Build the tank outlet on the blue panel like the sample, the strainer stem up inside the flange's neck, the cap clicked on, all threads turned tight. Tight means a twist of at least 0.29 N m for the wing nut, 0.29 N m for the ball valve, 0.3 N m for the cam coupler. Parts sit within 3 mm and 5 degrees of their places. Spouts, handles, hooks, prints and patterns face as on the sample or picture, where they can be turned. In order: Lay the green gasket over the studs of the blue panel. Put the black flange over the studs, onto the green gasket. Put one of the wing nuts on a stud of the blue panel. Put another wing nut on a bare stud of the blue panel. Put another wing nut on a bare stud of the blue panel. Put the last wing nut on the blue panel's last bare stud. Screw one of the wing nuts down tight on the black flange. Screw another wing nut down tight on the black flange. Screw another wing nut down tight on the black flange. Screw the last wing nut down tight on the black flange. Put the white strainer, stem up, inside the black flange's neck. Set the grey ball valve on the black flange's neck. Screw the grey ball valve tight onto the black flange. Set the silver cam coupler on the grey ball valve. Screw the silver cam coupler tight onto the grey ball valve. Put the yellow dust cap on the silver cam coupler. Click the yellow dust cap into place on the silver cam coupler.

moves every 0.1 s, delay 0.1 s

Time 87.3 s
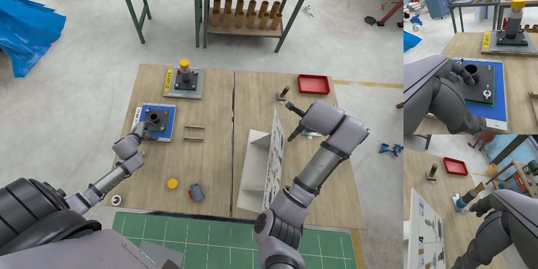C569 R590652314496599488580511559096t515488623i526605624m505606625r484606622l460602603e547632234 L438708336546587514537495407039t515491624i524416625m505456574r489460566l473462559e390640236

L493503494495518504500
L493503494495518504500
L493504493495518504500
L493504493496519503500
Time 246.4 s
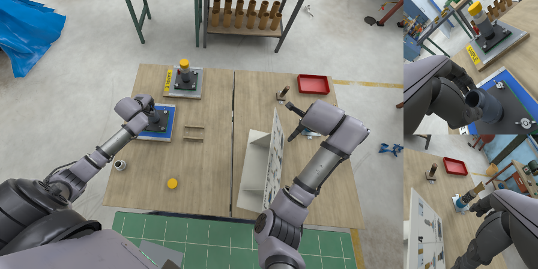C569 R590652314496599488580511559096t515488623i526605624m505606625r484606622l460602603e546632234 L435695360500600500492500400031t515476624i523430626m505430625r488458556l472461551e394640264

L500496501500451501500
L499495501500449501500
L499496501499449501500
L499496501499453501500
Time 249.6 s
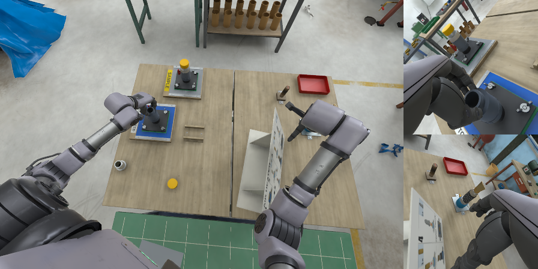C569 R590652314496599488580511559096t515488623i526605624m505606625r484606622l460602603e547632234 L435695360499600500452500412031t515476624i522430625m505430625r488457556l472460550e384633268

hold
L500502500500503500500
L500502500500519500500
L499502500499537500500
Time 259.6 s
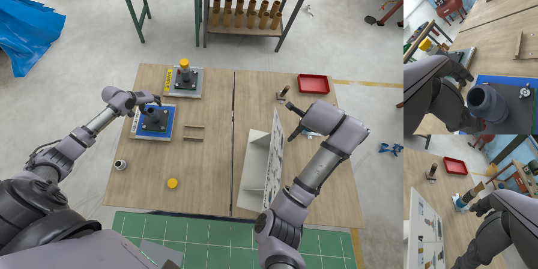C569 R590652314496599487580511559096t515488623i526605624m505606625r484606622l460602603e547632234 L434699364500600500422499437071t508491625i525406626m505406625r489460566l473462559e387630278

L502482499t504506500
L502492497t509512500
Lt509512500
L500499500t505508500
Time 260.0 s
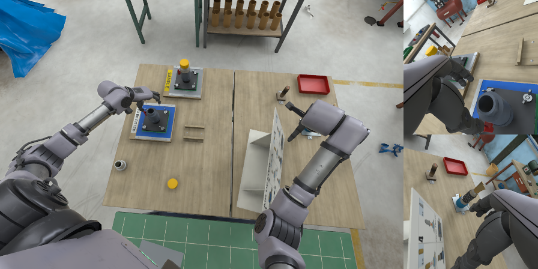C569 R590652314496599488580511559096t515488623i526605624m505606625r484606622l460602603e547632234 L434692364499600500422500438074t511495624i525406626m505406625r489460566l473462559e381626279

Lt502504500
Lt501499500m500501500
L499498495501499502500i500503500m500503500
L497495488501498505500t500492501m500504500r500500499
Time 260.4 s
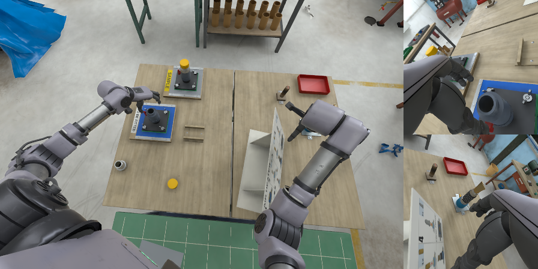C569 R590652314496599488580511559096t515488623i526605624m505606625r484606622l460602603e547632234 L434692364499600500422500438079t515499624i525406626m505406625r489460566l473462559e381626279

L495491477502497508500t500499500i500499500m500501500r500500501
L494488468503497511500i500501500m500501500r500500501
L492490461505496512500
L490494458506495512500
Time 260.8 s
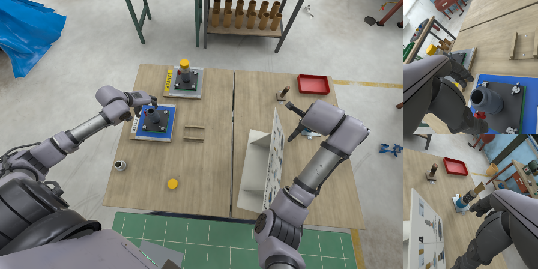C569 R590652314496599488580511559096t515488623i526605624m505606625r484606622l460602603e547632234 L432688354487599504425492434074t515497624i525408626m505408625r489460567l473462559e375622273

L488501459506494512500r500500499
L486508461507494511500
L483513462508493511500
L480515465509492511500
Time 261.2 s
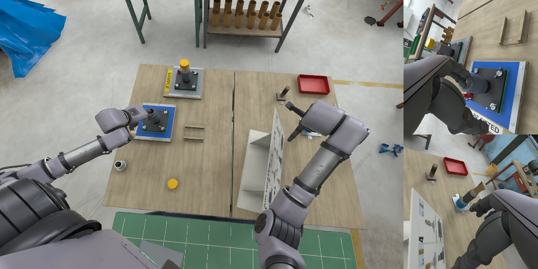C569 R590652314496599488580511559096t515488623i526605624m505606625r484606622l460602603e547632234 L426689338470595511432488427074t515498624i525409626m505409625r489460566l473462559e369621259

L479517467510491511500
L480518469510492511500
L480519469510492511500
L481518471510492511500
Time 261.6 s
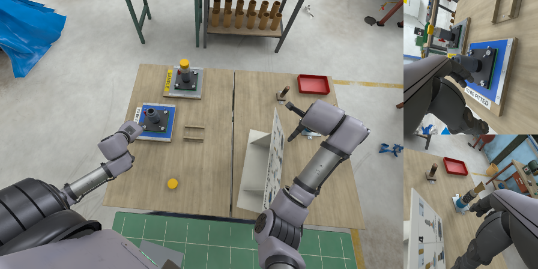C569 R590652314496599488580511559096t515488623i526605624m505606625r484606622l460602603e547632234 L417695324455587520444489418074t515498624i525409626m505409625r489460566l473462559e375628237

L481518471510493511500
L482519470509493511500
L483519470509493511500
L483519471509493511500
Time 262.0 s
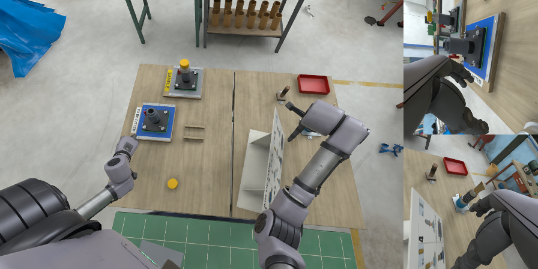C569 R590652314496599488580511559096t515488623i526605624m505606625r484606622l460602603e547632234 L408703312440576525454493411074t515498624i525409626m505409625r489460566l473462559e383631219

L483521470509494512500
L482523468509494512500
L486521473508495510500
L490516481506496506500
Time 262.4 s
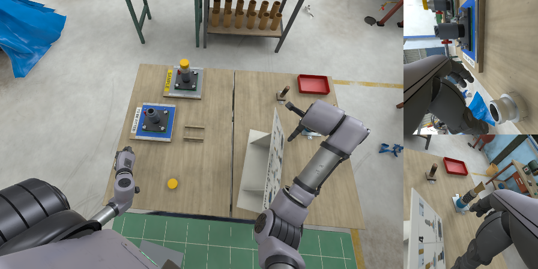C569 R590652314496599488580511559096t515488623i526605624m505606625r484606622l460602603e547632234 L401711300426562527464498407074t515498624i525409626m505409625r489460566l473462559e390632210

L495509491503498503500
hold
hold
L500499500500500500500
